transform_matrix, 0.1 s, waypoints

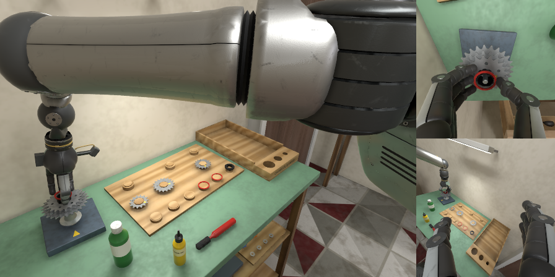R 512 -111 537, 51 81 -28, 85 -43 31, 126, tips 0 -75 145, 23 74 147, 0 74 147, -23 74 147. L 484 666 134, -5 17 -98, -94 -34 -1, 38, tips 0 28 145, 23 -24 146, 0 -28 147, -23 -24 146. Base. Camera -116 427 603, 84 -24 -49, -27 -96 2
right matrix: -0.135 0.847 0.514 0.512 0.398 -0.429 0.811 -0.111 0.908 0.314 -0.279 0.537; gripper: 0.126; thumb: 0.000 -0.075 0.145; index: 0.023 0.074 0.147; middle: 0.000 0.074 0.147; ring: -0.023 0.074 0.147
left matrix: 0.338 -0.940 -0.046 0.484 -0.925 -0.341 0.167 0.666 -0.173 -0.014 -0.985 0.134; gripper: 0.038; thumb: 0.000 0.028 0.145; index: 0.023 -0.024 0.146; middle: 0.000 -0.028 0.147; ring: -0.023 -0.024 0.146
base: 0.000 0.000 0.000

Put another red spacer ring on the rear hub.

right matrix: -0.136 0.847 0.514 0.512 0.397 -0.429 0.811 -0.111 0.908 0.315 -0.278 0.537
left matrix: 0.338 -0.940 -0.047 0.484 -0.925 -0.341 0.167 0.667 -0.173 -0.013 -0.985 0.133; gripper: 0.024; thumb: 0.000 0.024 0.144; index: 0.023 -0.025 0.146; middle: 0.000 -0.023 0.146
